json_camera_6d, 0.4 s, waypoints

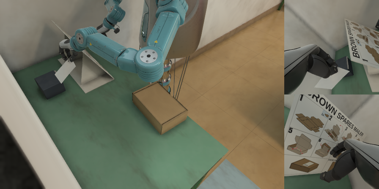R -247 -275 1172, -7 67 73, -100 0 -10, 65, tips 15 7 125, 21 87 125, 4 87 126. L -334 -166 949, -21 58 78, 87 48 -12, 0, tips 16 -40 124, 22 -51 125, 4 -53 125. Base. Camera 849, 2 -67 -74
{"right": {"position": [-0.247, -0.275, 1.172], "rotation": [0.064, 0.738, -0.672, -0.995, -0.002, -0.096], "gripper": 0.065, "thumb": [0.015, 0.007, 0.125], "index": [0.021, 0.087, 0.125], "middle": [0.004, 0.087, 0.126]}, "left": {"position": [-0.334, -0.166, 0.949], "rotation": [0.442, -0.658, 0.609, 0.871, 0.477, -0.117], "gripper": 0.000, "thumb": [0.016, -0.040, 0.124], "index": [0.022, -0.051, 0.125], "middle": [0.004, -0.053, 0.125]}, "base": [0.000, 0.000, 0.000]}

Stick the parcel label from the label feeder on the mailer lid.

{"right": {"position": [-0.246, -0.275, 1.171], "rotation": [0.064, 0.738, -0.672, -0.995, -0.001, -0.096], "gripper": 0.065, "thumb": [0.015, 0.007, 0.125], "index": [0.021, 0.087, 0.125], "middle": [0.005, 0.087, 0.126]}, "left": {"position": [-0.332, -0.168, 0.950], "rotation": [0.443, -0.657, 0.610, 0.876, 0.463, -0.137], "gripper": 0.000, "thumb": [0.017, -0.047, 0.121], "index": [0.021, -0.045, 0.123], "middle": [0.004, -0.051, 0.124]}, "base": [0.000, 0.000, 0.000]}
